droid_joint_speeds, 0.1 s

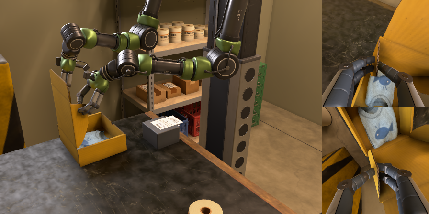R joints -10 17 90 -33 -106 -66, 608 -185 1072, 31 10 -94, 29 94 20, 0, tips 0 -8 142, 12 7 144, -12 7 144. L joints -25 3 97 23 -42 104, 610 -2 1072, 68 6 -73, 21 -97 12, 0, tips 0 7 143, 12 -7 144, -12 -8 144. Torso joints 840. Base. Camera 990 1053 1612, -51 -74 -44, -82 57 0

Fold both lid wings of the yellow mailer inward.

[-0.01, 0.08, -0.11, 0.09, -0.20, 0.45, 1.00, 0.000, 0.000, 0.000, 0.000, 0.000, 0.000, 0.000, 0.000, 0.000, -0.18, 0.08, -0.12, -0.78, 0.20, 0.87, 1.00, 0.000, 0.000, 0.000, 0.000, 0.000, 0.000, 0.000, 0.000, 0.000, 0.000, 0.000, 0.000, 0.00]
